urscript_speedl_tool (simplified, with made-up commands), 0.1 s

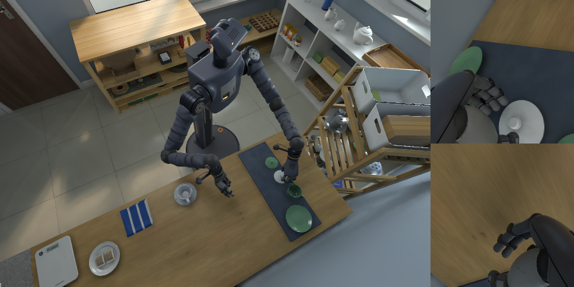R 87 1050 244, 69 33 -65, -24 94 22, 25, tips 14 27 125, 24 66 125, 6 67 125, -10 40 66, -21 39 60. L 406 1139 379, 0 100 0, 12 0 99, 40, tips 15 -19 124, 21 -74 125, 4 -74 126, -12 -75 122, -27 -77 109. Base. Camera 1201, 1 89 45, 100 -1 0

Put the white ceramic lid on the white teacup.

right: speedl(in_tool([0.000, 0.000, 0.000, 0.00, 0.00, 0.00]), a=5)
right: rq_move(188)
right: set_thumb([0.000, 0.000, 0.000])
right: set_index([0.000, 0.000, 0.000])
right: set_middle([0.000, 0.000, 0.000])
right: set_ring([0.000, 0.000, 0.000])
right: set_little([0.000, 0.000, 0.000])
left: speedl(in_tool([0.004, 0.003, 0.070, 0.04, 0.02, 0.00]), a=5)
left: rq_move(148)
left: set_thumb([0.000, 0.000, 0.000])
left: set_index([0.000, 0.000, 0.000])
left: set_middle([0.000, 0.000, 0.000])
left: set_ring([0.000, 0.000, 0.000])
left: set_little([0.000, 0.000, 0.000])
set_base([0.000, 0.000, 0.00])
